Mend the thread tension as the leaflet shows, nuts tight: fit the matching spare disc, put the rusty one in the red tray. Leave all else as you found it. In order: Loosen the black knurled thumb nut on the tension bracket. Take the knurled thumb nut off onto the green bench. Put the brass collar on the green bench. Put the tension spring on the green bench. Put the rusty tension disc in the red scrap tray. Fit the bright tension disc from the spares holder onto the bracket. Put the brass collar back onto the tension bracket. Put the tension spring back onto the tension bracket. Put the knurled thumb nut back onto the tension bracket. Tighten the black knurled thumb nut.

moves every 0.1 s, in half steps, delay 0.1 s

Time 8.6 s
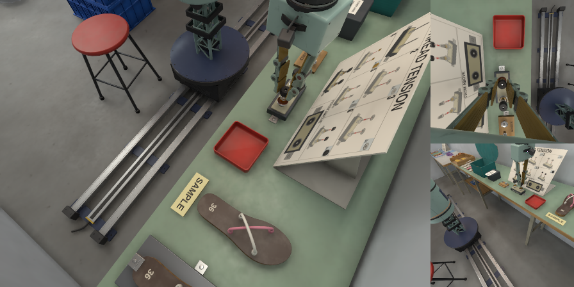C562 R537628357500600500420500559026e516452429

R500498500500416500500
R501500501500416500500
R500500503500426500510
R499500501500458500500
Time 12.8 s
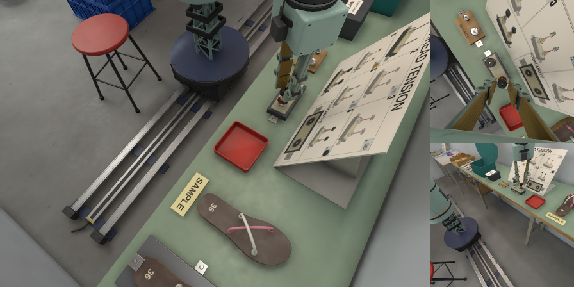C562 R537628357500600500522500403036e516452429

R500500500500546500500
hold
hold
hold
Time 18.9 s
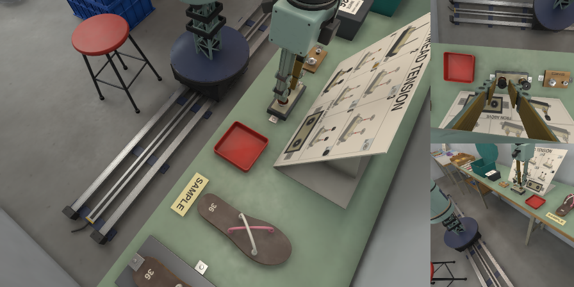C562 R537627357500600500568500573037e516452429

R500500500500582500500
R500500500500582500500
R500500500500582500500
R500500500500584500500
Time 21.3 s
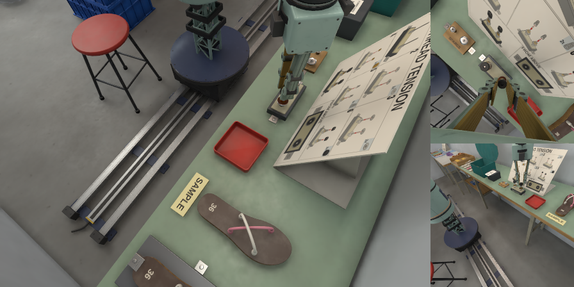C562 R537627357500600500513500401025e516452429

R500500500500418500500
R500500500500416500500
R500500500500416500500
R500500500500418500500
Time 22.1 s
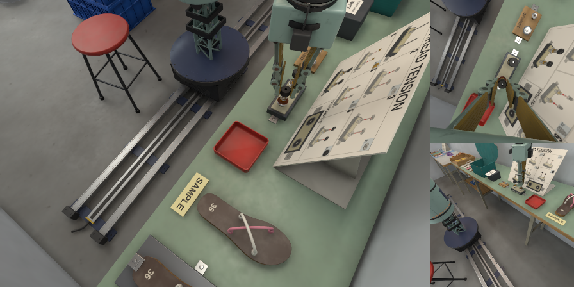C562 R537627357500600500598500480025e516452429

R500500500500418500500
R500500500500418500500
R500500500500418500500
R500500500500416500500
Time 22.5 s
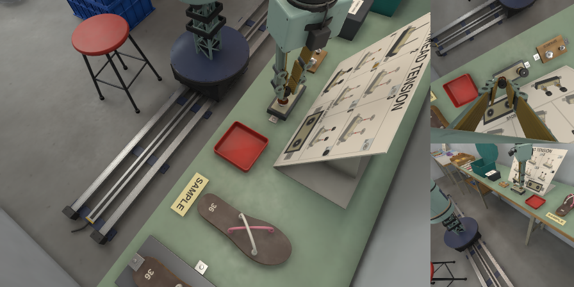C562 R537627357500600500591500540025e516452429

R500500500500416500500
R500500500500418500500
R500500500500418500500
R500500500500416500500
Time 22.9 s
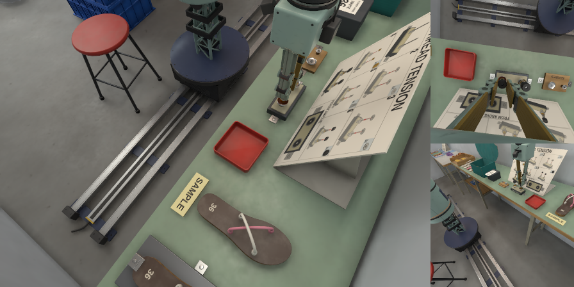C562 R537627357500600500544500590025e516452429

R500500500500416500500
R500500500500418500500
R500500500500418500500
R500500500500416500500
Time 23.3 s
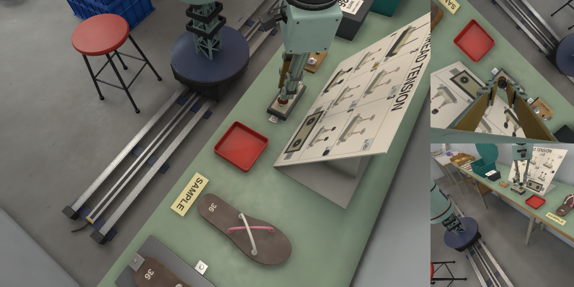C562 R537627357500600500484500599025e516452429

R500500500500416500500
R500500500500418500500
R500500500500418500500
R500500500500416500500
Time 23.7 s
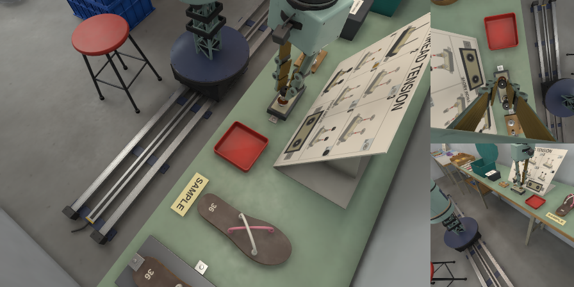C562 R537627357500600500430500571025e516452429

R500500500500416500500
R500500500500418500500
R500500500500418500500
R500500500500426500511
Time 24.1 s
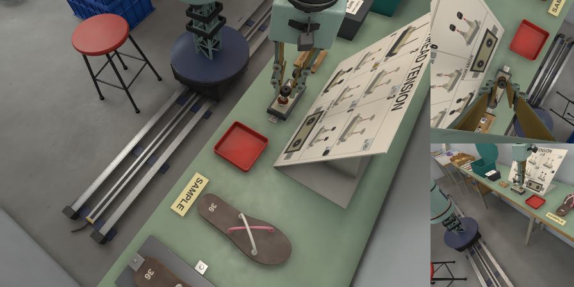C562 R537627357500600500401500517025e516452429

R500500500500456500500
hold
hold
hold
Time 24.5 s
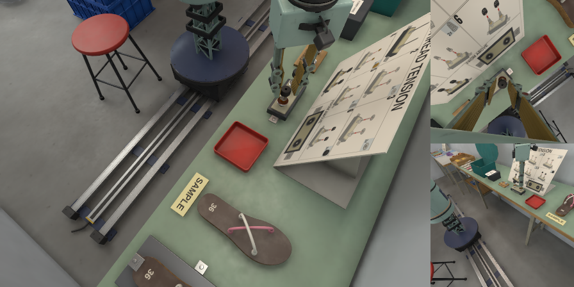C562 R537627357500600500401500490037e516452429

hold
R500500500500536500500
R500500500500570500500
R500500500500584500500
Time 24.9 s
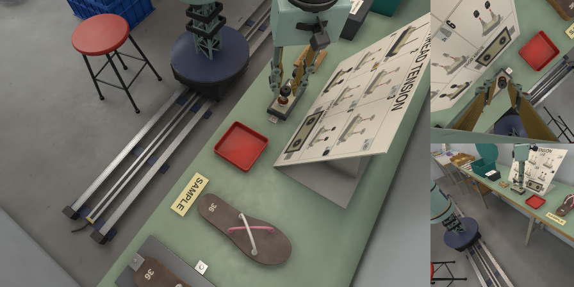C562 R537627357500600500401500515037e516452429

R500500500500582500500
R500500500500582500500
R500500500500584500500
R500500500500584500500
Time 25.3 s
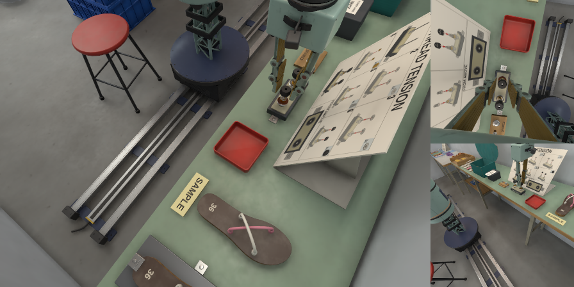C562 R537627357500600500428500570037e516452429

R500500500500582500500
R500500500500582500500
R500500500500584500500
R500500500500584500500
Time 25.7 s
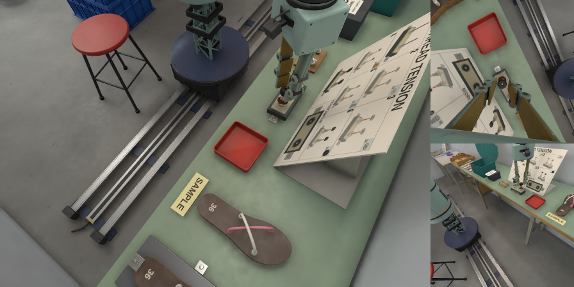C562 R537627357500600500482500598037e516452429

R500500500500582500500
R500500500500582500500
R500500500500582500500
R500500500500582500500
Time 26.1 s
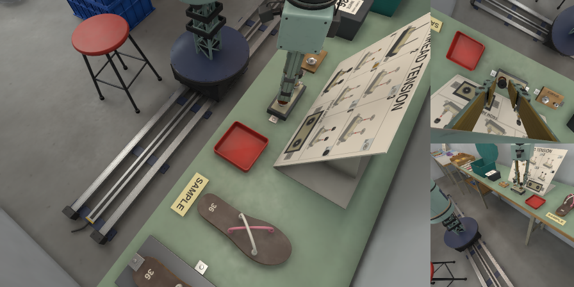C562 R537627357500600500542500591037e516452429

R500500500500584500500
R500500500500584500500
R500500500500582500500
R500500500500582500500
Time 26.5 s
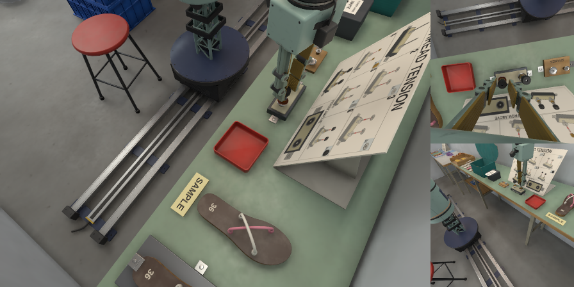C562 R537627357500600500583500555037e516451429

R500500500500584500500
R500500500500582500500
R500500500500582500500
R500500500500584500500
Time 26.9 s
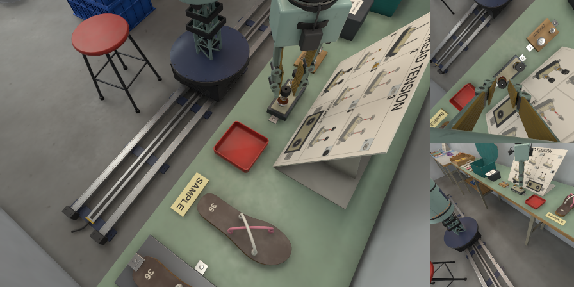C562 R537627357500600500599500489037e516451429

R500500500501584499500
R500500500501582499500
R500500500500582500500
R500500500500582500500
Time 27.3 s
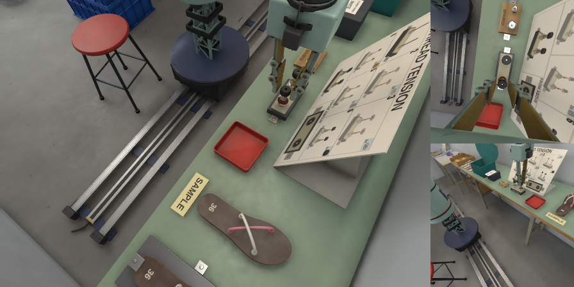C562 R537627357500600500575500434037e516452429

R500500500500582500500
R500500500500584500500
R500500500500584500500
R500500500500582500500
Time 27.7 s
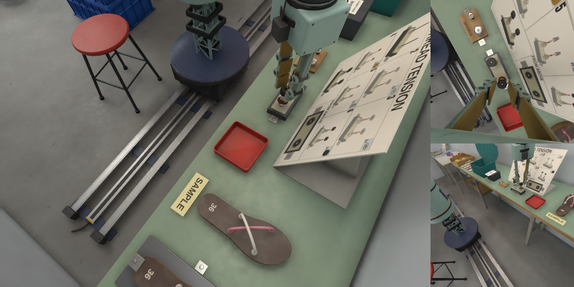C562 R537627357500600500522500402037e516452429

R500500500500574500478
R500500500500546500500
hold
hold
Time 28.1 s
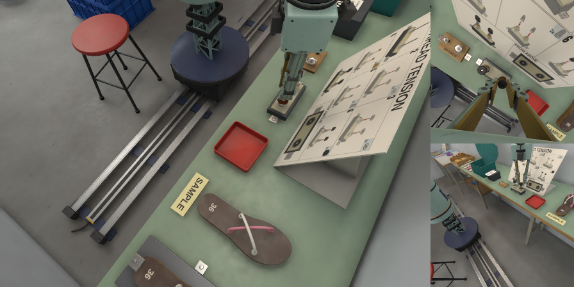C562 R537627357500600500486500401027e516452429

hold
hold
R500500500500492500500
R500500500500462500500
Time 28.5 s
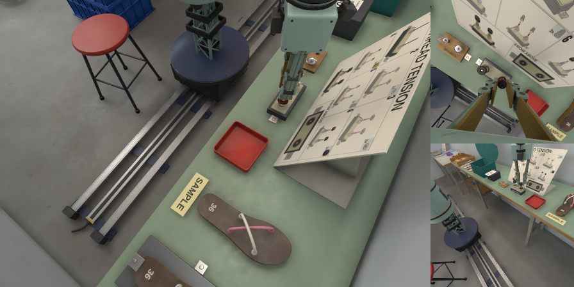C562 R537627357500600500489500401026e516452429

R500500500500432500500
R500500500500418500500
R500500500500418500500
R500500500500418500500
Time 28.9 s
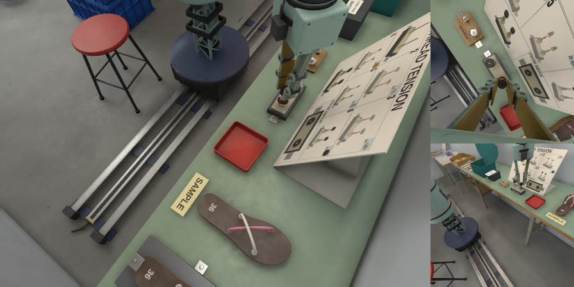C562 R537627357500600500535500407026e516452429

R500500500500416500500
R500500500500416500500
R500500500500416500500
R500500500500418500500
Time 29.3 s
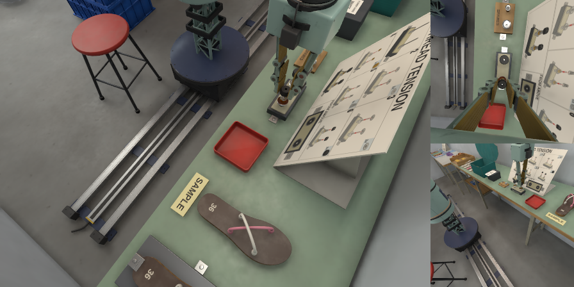C562 R537627357500600500587500451026e516452429

R500500500500418500500
R500500500500416500500
R500500500500416500500
R500500500500418500500
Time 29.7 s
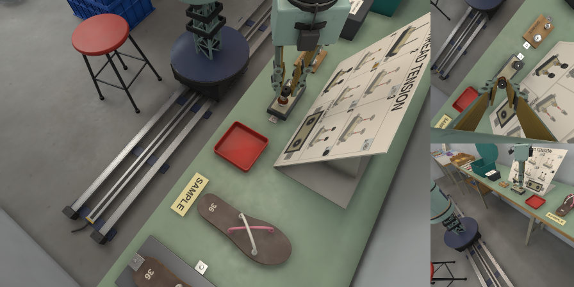C562 R537627357500600500599500511026e516452429

R500500500500418500500
R500500500500416500500
R500500500500416500500
R500500500500416500500
